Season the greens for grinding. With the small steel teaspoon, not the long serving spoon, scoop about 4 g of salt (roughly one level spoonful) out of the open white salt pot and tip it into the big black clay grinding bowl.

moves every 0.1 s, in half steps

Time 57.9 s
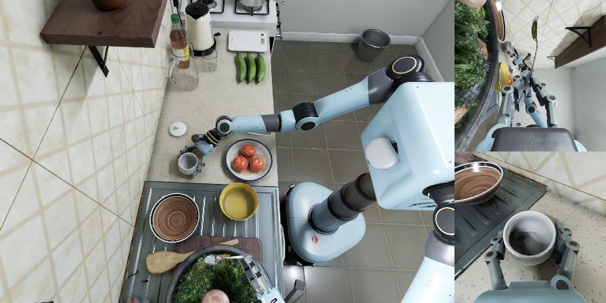C561 R461732360433553448439500579084e579696395 L518698267450498586506400501002e625706221

hold
R502502500500500498519
hold
hold
hold
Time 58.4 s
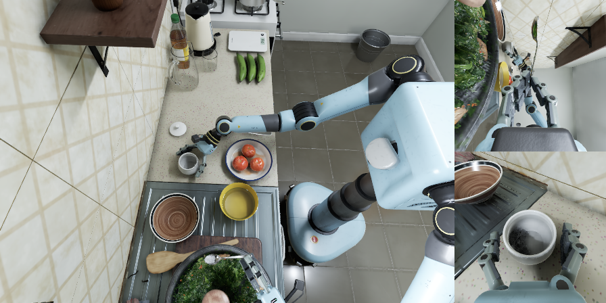C561 R461732360433553448439501579104e578695395 L518698267450498586506400501002e625706221

hold
hold
hold
hold
R507484506 L500496500504500491500
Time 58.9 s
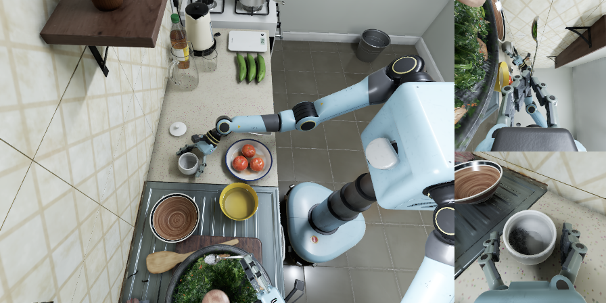C561 R461732360433553448439500579104e578695395 L518698267450498586505400501002e625706221

R514466511 L498492500506498481500
R523452517 L498488500508498473500
R527444520 L498486502511498468500
R528438520 L496486501512498464500
R529434518 L496484501512496464500
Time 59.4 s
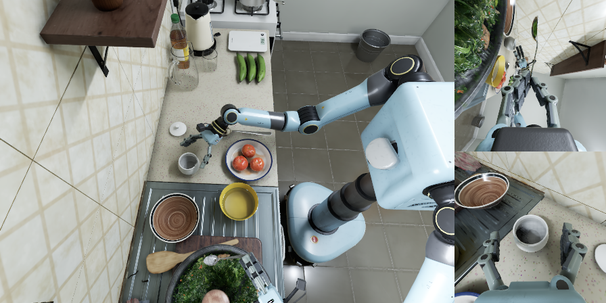C561 R467718364433553448439500579104e584703396 L516695267448505586477403492002e625704220

R536426514 L494482499512496464500
R541418509 L490482498512496464500
R538430504 L486478499512496464500
R531448500 L482478500512494464500
R518474500 L480478500512492464500
